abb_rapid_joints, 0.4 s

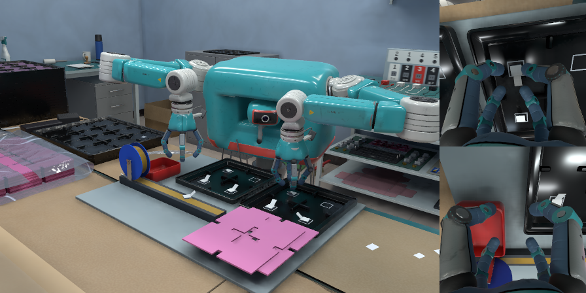R joints 96 50 -74 119 98 -87 53, 384 -117 831, -1 0 -100, 82 58 -1, 59, tips 0 -37 123, 37 0 123, 0 36 123, -36 0 123. L joints 80 63 -64 132 99 -92 24, 329 205 799, -13 2 -99, -48 88 8, 34, tips 0 24 123, 24 0 123, 0 -23 123, -23 0 123. Torso joints 274. Base. Camera 1293 535 1219, -82 -48 -31, -51 86 2
T_ROB_R: MoveAbsJ [96.2,50.1,-73.8,118.7,98.3,-87.3,53.3], vmax, fine, tool0;
T_ROB_R: g_MoveTo 59.4;
T_ROB_R: Set_thumb [0.0,-36.5,123.2];
T_ROB_R: Set_index [36.6,0.0,123.0];
T_ROB_R: Set_middle [0.0,36.3,122.9];
T_ROB_R: Set_ring [-36.4,0.0,123.0];
T_ROB_L: MoveAbsJ [79.6,63.5,-64.3,131.6,98.6,-92.3,23.9], vmax, fine, tool0;
T_ROB_L: g_MoveTo 33.9;
T_ROB_L: Set_thumb [0.0,24.2,123.1];
T_ROB_L: Set_index [23.8,0.0,123.4];
T_ROB_L: Set_middle [0.0,-23.2,123.4];
T_ROB_L: Set_ring [-23.2,0.0,123.0];
Set_torso [274.3];
Set_base [0.0,0.0,0.0];

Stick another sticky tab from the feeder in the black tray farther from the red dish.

T_ROB_R: MoveAbsJ [96.3,50.2,-73.7,118.7,98.5,-87.3,53.4], vmax, fine, tool0;
T_ROB_R: g_MoveTo 59.7;
T_ROB_R: Set_thumb [0.0,-36.8,123.3];
T_ROB_R: Set_index [36.9,0.0,123.0];
T_ROB_R: Set_middle [0.0,36.6,122.9];
T_ROB_R: Set_ring [-36.8,0.0,123.1];
T_ROB_L: MoveAbsJ [84.7,50.2,-64.9,116.9,94.2,-93.5,-14.1], vmax, fine, tool0;
T_ROB_L: g_MoveTo 36.4;
T_ROB_L: Set_thumb [0.0,25.2,123.1];
T_ROB_L: Set_index [25.5,0.0,123.4];
T_ROB_L: Set_middle [0.0,-24.7,123.4];
T_ROB_L: Set_ring [-24.6,0.0,123.1];
Set_torso [273.3];
